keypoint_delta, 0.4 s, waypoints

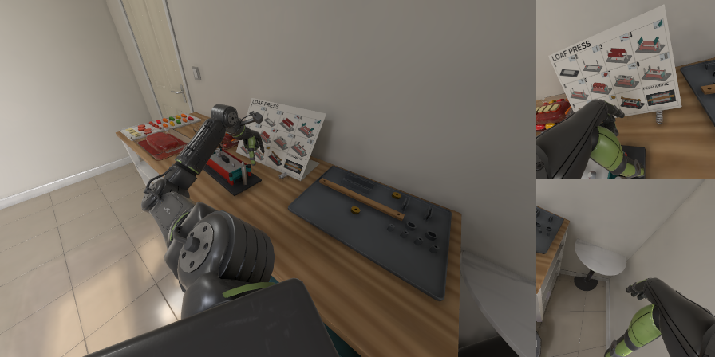R 339 132 -272, 0 100 0, 94 0 33, 96, tips 15 -12 123, 21 106 124, 4 106 125, -13 107 122, -28 104 102. L -40 366 634, 24 97 -9, -32 0 -95, 60, tips 15 3 125, 15 -100 125, 6 -44 74, -10 -40 66, -21 -39 60. Base. Head 71 37. Camera 498, 0 61 80, 100 0 0

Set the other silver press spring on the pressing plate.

R500500500t500500500 L506524495555490537511490490t500479500i500519500m500500500r500499500l500500500 B500500500
